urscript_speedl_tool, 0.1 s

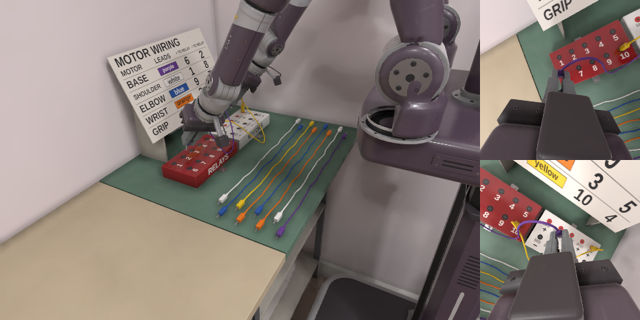R -42 420 1058, -56 82 14, -16 -27 95, 11. L -152 421 793, -48 78 40, 85 29 45, 11. Base. Camera 565, -2 53 85, 100 4 0

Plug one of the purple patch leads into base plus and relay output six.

speedl(in_tool([0.077, -0.035, 0.075, 0.18, 0.56, 0.82]), a=5) # right
rq_move(255) # right
speedl(in_tool([0.012, 0.000, 0.030, -0.22, 0.40, -0.89]), a=5) # left
rq_move(255) # left
set_base([0.000, 0.000, 0.00])
